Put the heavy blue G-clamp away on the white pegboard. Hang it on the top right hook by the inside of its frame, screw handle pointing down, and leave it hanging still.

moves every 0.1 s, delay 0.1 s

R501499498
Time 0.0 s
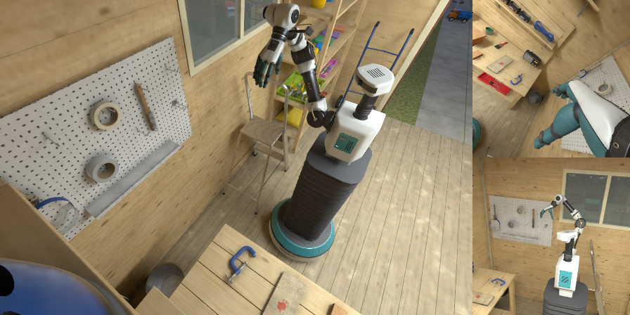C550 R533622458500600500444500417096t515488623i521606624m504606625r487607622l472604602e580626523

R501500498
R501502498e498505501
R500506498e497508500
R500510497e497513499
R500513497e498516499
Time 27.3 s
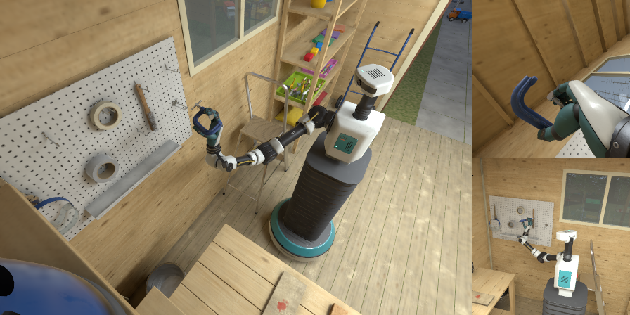C550 R466645422444418490563450559063t514501625i521579625m504578625r488586621l473589609e541728449

R500492518481500492500
R499492518481500491500
R498493518481500491500
R497492519481499490500t501542495r498494500l501493502
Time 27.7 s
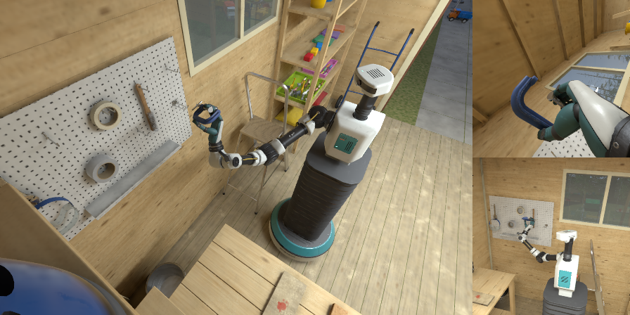C550 R465644430435425511558460571062t513501625i521579625m504578625r488585621l472589609e541726446

R496493519482498490500
R496492519482498490500
R495492519482498489500
R493493519482497488500
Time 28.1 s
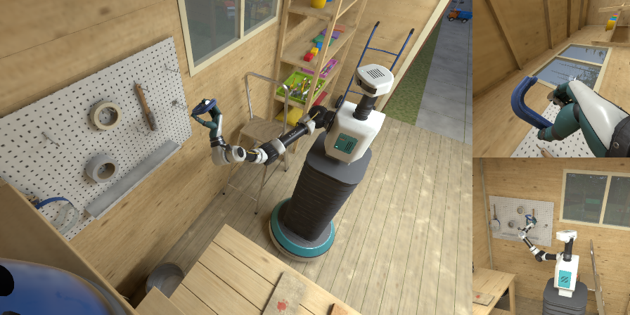C550 R462643438425439526552472581062t514501625i521579625m504578625r488585621l473589609e541722444

R492492520483496488500
R491492520484496488500
R490491522484496487500
R489491523484495486500
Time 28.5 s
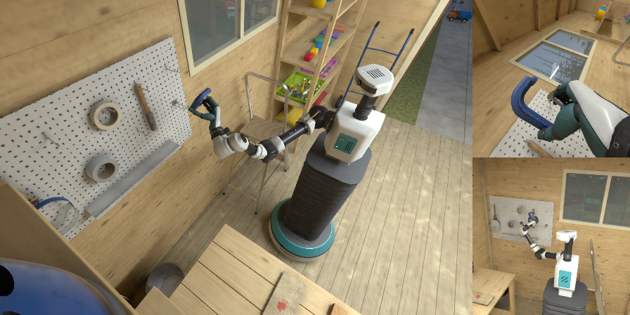C550 R458642445415459535544484588062t514501625i521579625m504578625r488586621l473589609e538716444

R488490526485494486500t502541495l500494501
R488490528486494487500
R487490531486494487500
R488490533486494487500
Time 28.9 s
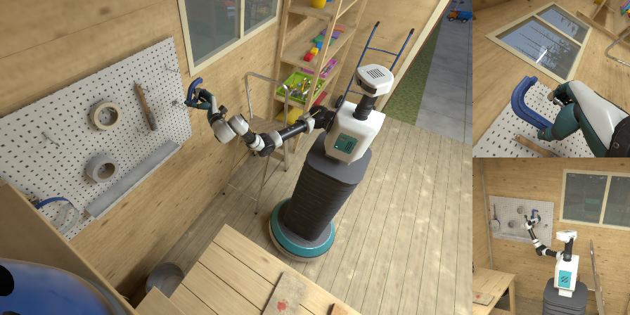C550 R452640455408483534535495593062t514501625i521579625m504578625r488585621l472589609e534707448

R489491535488494487500t502541495l501493502
R490492535489494488500
R492493533491495490500
R495494529492496492500
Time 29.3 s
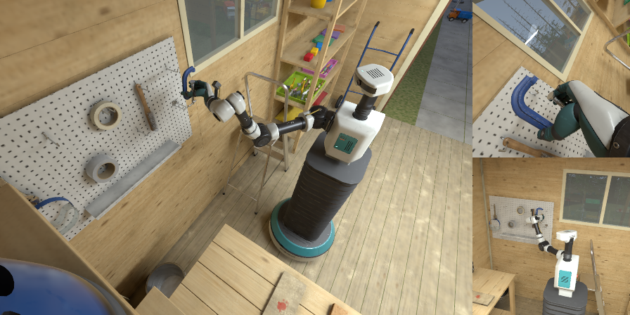C550 R446639468404505528528506596062t514501625i521579625m504578625r488585621l472589609e529698457

R498495523494497494500
R499496517496498496500
R501496510
R502497504
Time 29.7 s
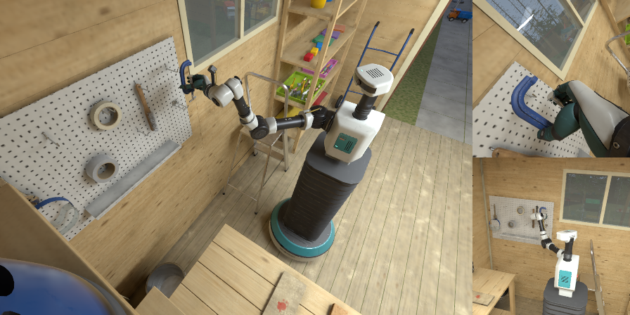C550 R443638477404516522524512596062t514501625i521579625m504578625r488585621l472589609e527693464

R503497500500499500500
hold
R503497500500500500500
R503497501
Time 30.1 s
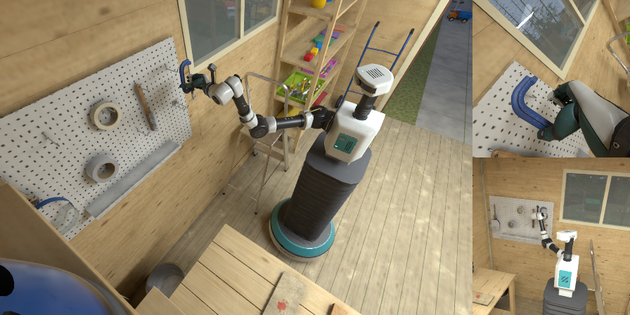C550 R443638478404517522524512596062t514501625i521579625m504578625r488585621l472589609e527693465

R502498502
R497501508498500499500
R492504515497500498500
R487506521496501498500
R484506523496500498500
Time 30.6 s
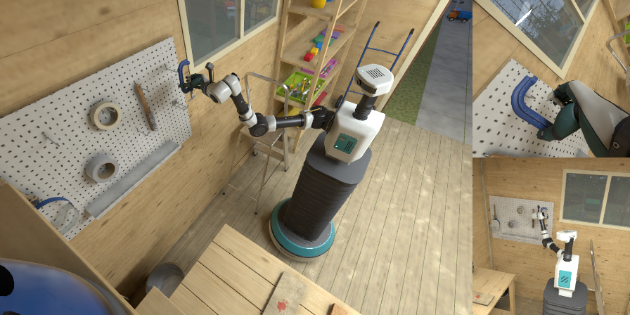C550 R440640482404519521524514596062t514501625i521579625m504578625r488585621l472589609e527692467

R480504523
R479501521499500499500
R477499519
R478500517
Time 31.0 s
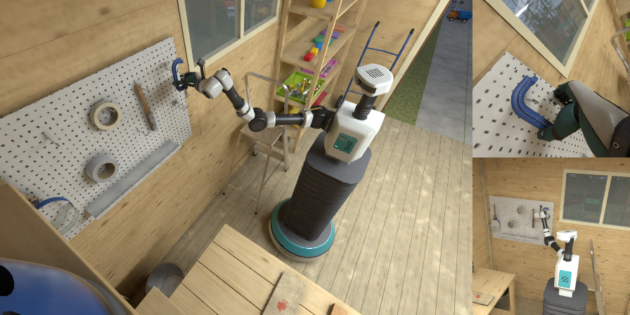C550 R431643491405522521525517595062t514501625i521579625m504578625r488585621l472589609e526688471

R485508514
R492515511
R498518507
R501514503
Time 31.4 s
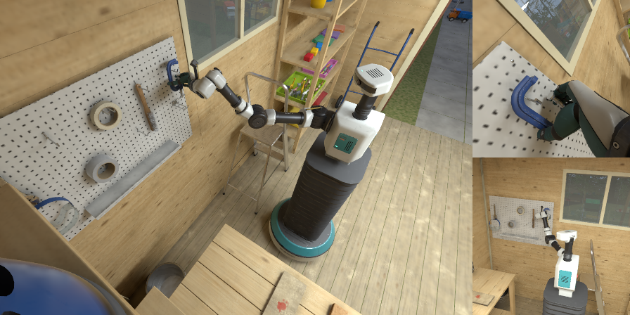C550 R424648495405522521525517595062t514501625i521579625m504578625r488585621l472589609e526684474

R504506501
hold
hold
hold
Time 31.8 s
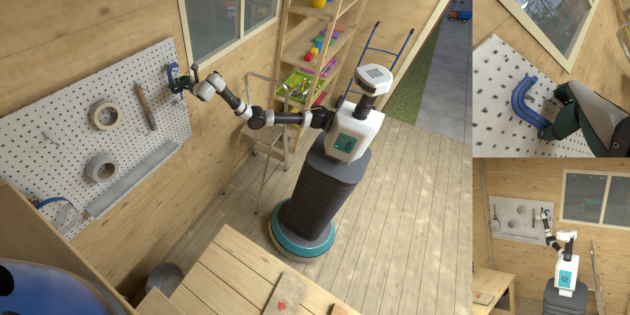C550 R424651496405521521525517595062t514501625i521579625m504578625r488585621l472589609e525688476

R503498501
R503499501
R503501500
R503501500
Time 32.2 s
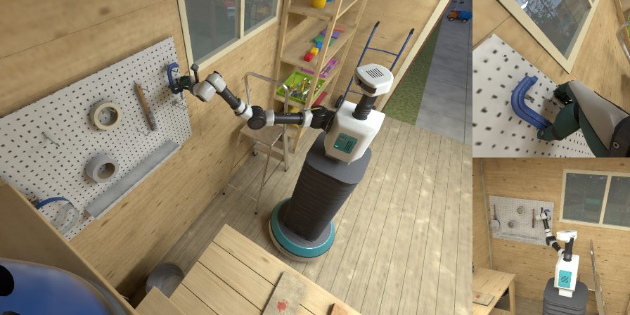C550 R424651496405521521525517595062t514501625i521579625m504578625r488585621l472589609e525688476

R503502500
R503497500
hold
hold
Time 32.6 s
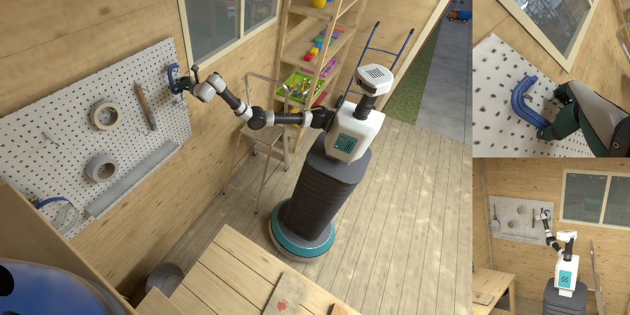C550 R424652496405521521525517595062t516501625i521579625m504578625r488585621l473588609e525689476

R503497501
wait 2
Rt500530498i501488499m500496499r499496500l501496501
Rt500509501i500497500m500499500r500499500l500499500
Rt500499500i500501500m500501500r500501500l500501500
Rt500497500i500503500m500503500r500504500
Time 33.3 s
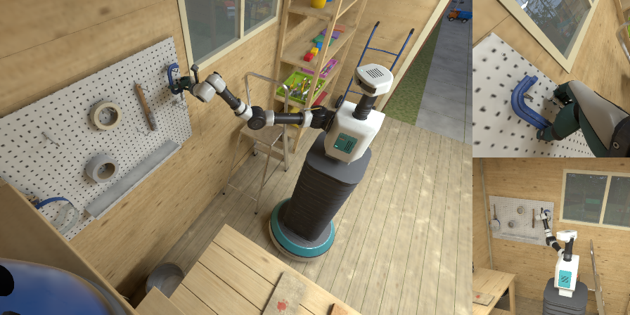C550 R424652496405522521525517595065t515500625i520580625m504579626r488585621l472589609e525689476

R503498501t501495500i501506500m500507500r500507500l501503499
Rt501489498i501521500m500525499r499519500l499513494
Rt500491498i501525497r499516500l500513494
R502499500i500514498m500515499r500509500l499509496
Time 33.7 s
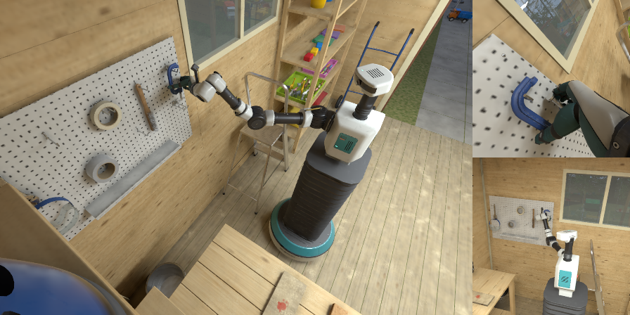C550 R424652496405521521525517595090t516491624i521597626m504596626r488600622l472597606e525689476

Rt499500500i500502500m500503500
Rt500502501
Rt500502501
hold
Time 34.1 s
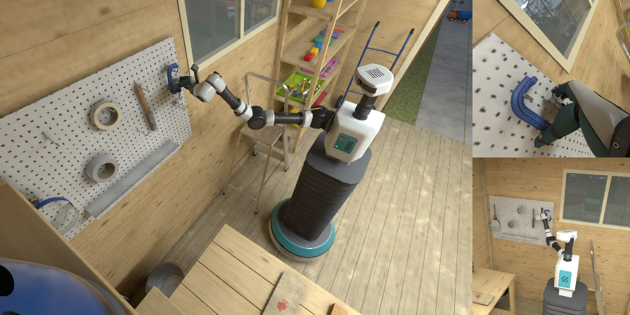C550 R424652496405521521525517595096t515490624i521604625m504603625r488604622l472602603e525689476

R505498499
R511497496
R520496493
R530494489
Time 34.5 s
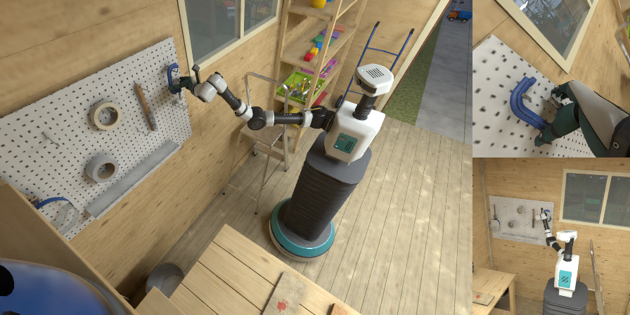C550 R426652495405522521525517595096t515491624i521603625m504603625r488604622l472602603e525690477

R537493485
R540493483
R540494483
R536495485
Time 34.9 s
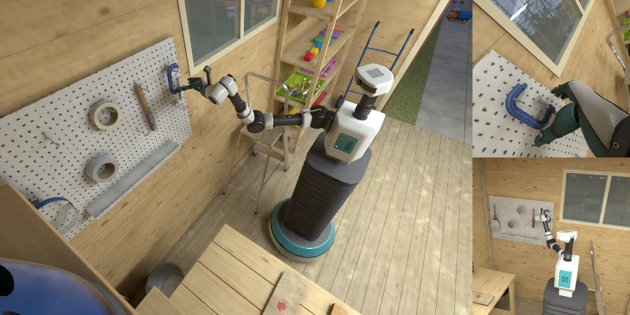C550 R438650490405521521525517595096t515491624i521603625m504603625r488604622l472602603e525697478

R530495488
R523495491
R517496493
R510497496
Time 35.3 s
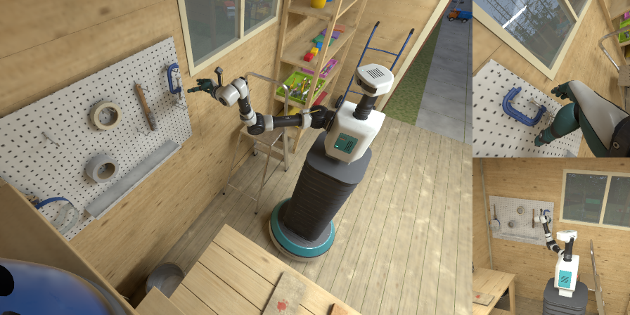C550 R450649485405521521525517595096t515491624i521603625m504603625r488604622l472602603e526701478

hold
hold
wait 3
R502497499
hold
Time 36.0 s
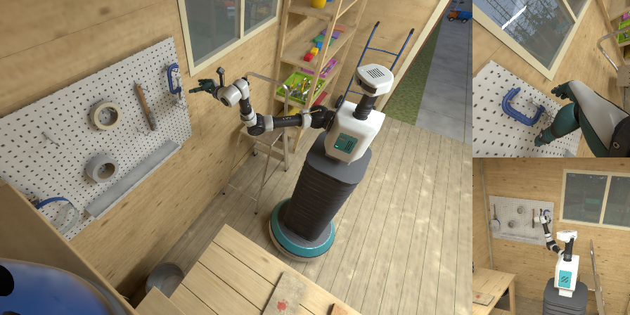C550 R452648484405522521525517595096t515491624i521603625m504603625r488604622l472602603e526702478

hold
hold
R502498500
hold
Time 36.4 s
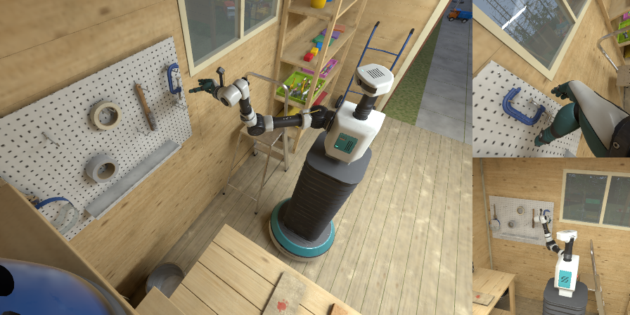C550 R452648484405522521525517595096t515491624i521603625m504603625r488604622l472602603e526702477

hold
hold
hold
hold
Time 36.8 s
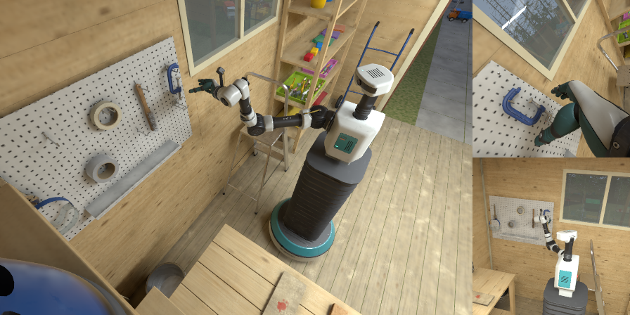C550 R452648484405522521525517595096t515491624i521603625m504603625r488604622l472602603e526702477

hold
hold
hold
hold
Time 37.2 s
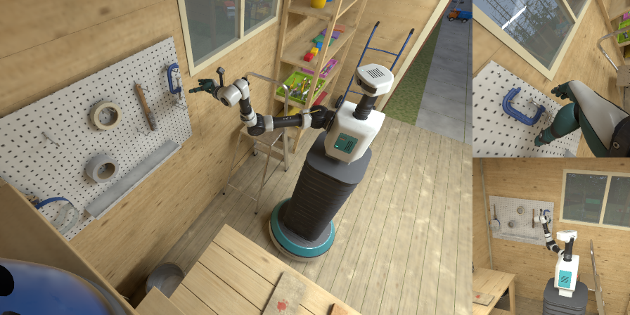C550 R452648484405521521525517595096t515491624i521603625m504603625r488604622l472602603e526702477

done
